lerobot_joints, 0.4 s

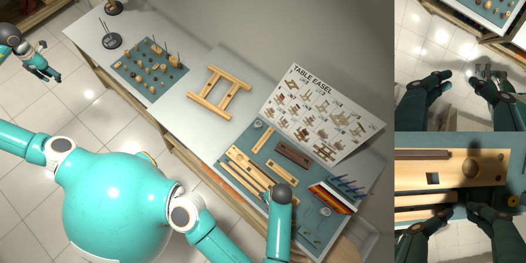R joints -43 65 54 128 -103 90 -59, 182 -550 38, -5 -11 -99, -40 -91 12, 24, tips 0 -21 145, 12 20 146, -12 20 146. L joints 81 121 -37 110 -59 104 -67, 341 441 302, 0 0 -100, 0 -100 0, 30, tips 0 25 146, 12 -23 147, -12 -23 147. Torso joints 416. Base. Camera 22 -297 1102, 33 13 -93, 32 -95 -2
{"right_j1.pos": -43.0, "right_j2.pos": 65.0, "right_j3.pos": 54.5, "right_j4.pos": 128.0, "right_j5.pos": -103.3, "right_j6.pos": 89.8, "right_j7.pos": -59.1, "right_grip.pos": 19, "right_thumb_x.pos": 0.0, "right_thumb_y.pos": -21.1, "right_thumb_z.pos": 145.1, "right_index_x.pos": 11.5, "right_index_y.pos": 20.1, "right_index_z.pos": 146.2, "right_middle_x.pos": -11.5, "right_middle_y.pos": 20.1, "right_middle_z.pos": 146.2, "left_j1.pos": 81.3, "left_j2.pos": 120.8, "left_j3.pos": -36.7, "left_j4.pos": 110.2, "left_j5.pos": -59.0, "left_j6.pos": 104.0, "left_j7.pos": -66.6, "left_grip.pos": 24, "left_thumb_x.pos": 0.0, "left_thumb_y.pos": 24.5, "left_thumb_z.pos": 145.8, "left_index_x.pos": 11.5, "left_index_y.pos": -23.0, "left_index_z.pos": 146.8, "left_middle_x.pos": -11.5, "left_middle_y.pos": -23.1, "left_middle_z.pos": 146.8, "t1.pos": 416.3, "forward.pos": 0.0, "left.pos": 0.0, "turn_left.pos": 0.0}

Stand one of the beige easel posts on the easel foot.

{"right_j1.pos": -42.1, "right_j2.pos": 66.2, "right_j3.pos": 53.5, "right_j4.pos": 130.0, "right_j5.pos": -103.3, "right_j6.pos": 90.1, "right_j7.pos": -55.8, "right_grip.pos": 20, "right_thumb_x.pos": 0.0, "right_thumb_y.pos": -22.3, "right_thumb_z.pos": 145.2, "right_index_x.pos": 11.5, "right_index_y.pos": 20.2, "right_index_z.pos": 146.1, "right_middle_x.pos": -11.5, "right_middle_y.pos": 20.2, "right_middle_z.pos": 146.1, "left_j1.pos": 81.3, "left_j2.pos": 120.8, "left_j3.pos": -36.7, "left_j4.pos": 110.2, "left_j5.pos": -59.0, "left_j6.pos": 104.0, "left_j7.pos": -66.6, "left_grip.pos": 24, "left_thumb_x.pos": 0.0, "left_thumb_y.pos": 25.1, "left_thumb_z.pos": 146.1, "left_index_x.pos": 11.5, "left_index_y.pos": -22.8, "left_index_z.pos": 147.0, "left_middle_x.pos": -11.5, "left_middle_y.pos": -22.8, "left_middle_z.pos": 147.0, "t1.pos": 416.3, "forward.pos": -0.1, "left.pos": -0.1, "turn_left.pos": 0.0}
